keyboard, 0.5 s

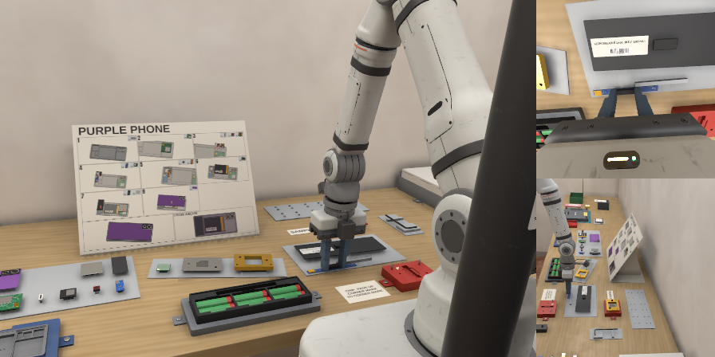R 165 479 872, 0 100 1, 93 0 36, 32. Camera 1299, 1 32 95, 100 -5 0

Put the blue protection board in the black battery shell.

> a3 r23 s2 q4 x9
